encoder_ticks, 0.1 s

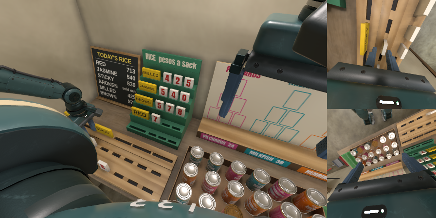R joints 123 16 -81 107 -54 97 -84, 288 3 471, 0 0 -100, 0 100 0, 110. L joints 24 104 -66 105 93 -47 103, 257 543 107, 1 0 -100, -99 -17 -1, 28. Torso joints 490. Base. Head 34 43. Camera 98 47 623, 61 41 -68, 56 -83 0
3446,2227,1129,3265,1432,3147,1092,110,2320,3227,1295,3241,3107,1519,3219,28,490,0,0,2048,2438,2536

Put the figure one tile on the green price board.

3446,2227,1129,3265,1432,3147,1092,110,2307,3225,1271,3235,3102,1553,3214,28,490,0,0,2048,2438,2536
